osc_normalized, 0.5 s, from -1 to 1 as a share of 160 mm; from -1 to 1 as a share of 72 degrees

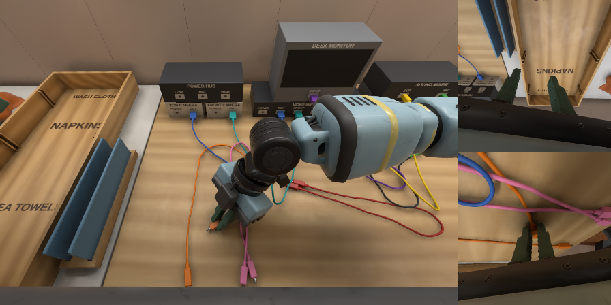R 344 19 15, -28 42 -87, -83 -55 0, 11. L 461 389 236, 26 -7 -96, 26 97 0, 45. Base. Head 0 53. Camera 210 0 432, 60 0 -80, 0 -100 0

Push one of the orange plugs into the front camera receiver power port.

[0.019, 0.003, 0.328, 0.001, -0.001, -0.021, 1.00, 0.000, 0.000, 0.000, 0.000, 0.000, 0.000, 0.18, 0.000, 0.000, 0.000, 0.000, 0.000]
